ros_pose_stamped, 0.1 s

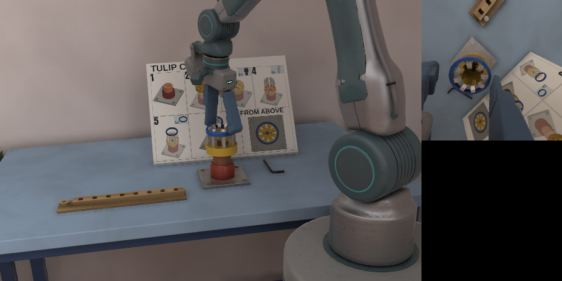R 464 225 148, 15 8 -98, 89 42 17, 90. Camera -712 408 491, 94 -14 -32, -16 -99 -4
pose: {position: {x: 0.4639, y: 0.2255, z: 0.1483}, orientation: {x: 0.533, y: 0.842, z: 0.075, w: 0.044}}
gripper: {position: 0.0896}

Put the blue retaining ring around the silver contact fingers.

pose: {position: {x: 0.4632, y: 0.2251, z: 0.1727}, orientation: {x: 0.533, y: 0.841, z: 0.080, w: 0.048}}
